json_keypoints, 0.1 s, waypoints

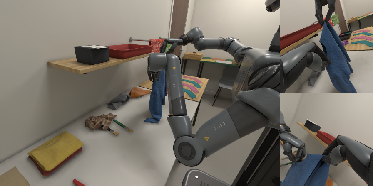R 530 -89 1197, 36 35 -86, 80 36 48, 0, tips 16 39 123, 24 51 125, 6 49 125, -13 47 121. L 516 21 1070, 5 -40 -91, -64 69 -34, 0, tips 13 -47 120, 23 -46 123, 6 -59 128, -13 -57 122. Base. Camera 232 672 1317, 47 -77 -43, -85 -53 2
{"right": {"points": [485.8, -130.4, 1301.0, 521.6, -92.3, 1192.5, 537.6, -85.0, 1202.1], "thumb": [15.6, 38.9, 123.3], "index": [23.8, 50.5, 124.9], "middle": [5.6, 48.8, 124.8], "ring": [-12.6, 47.1, 120.6]}, "left": {"points": [510.1, 69.5, 1179.9, 509.6, 28.0, 1066.8, 522.4, 14.3, 1073.6], "thumb": [12.8, -47.4, 119.8], "index": [23.4, -46.3, 122.7], "middle": [5.6, -59.4, 127.6], "ring": [-13.4, -57.0, 122.4]}, "base": [0.0, 0.0, 0.000]}

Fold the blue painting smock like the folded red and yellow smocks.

{"right": {"points": [485.8, -130.5, 1301.3, 521.5, -92.4, 1192.8, 537.5, -85.1, 1202.4], "thumb": [22.9, 78.7, 100.6], "index": [21.8, 25.1, 111.1], "middle": [5.6, 35.0, 116.6], "ring": [-12.3, 47.0, 120.6]}, "left": {"points": [509.5, 69.5, 1180.0, 493.6, 45.1, 1058.7, 537.2, -2.3, 1081.8], "thumb": [16.9, -14.3, 123.4], "index": [26.4, -78.3, 124.6], "middle": [5.6, -79.8, 123.9], "ring": [-15.8, -78.3, 120.8]}, "base": [-0.7, 0.0, 0.000]}
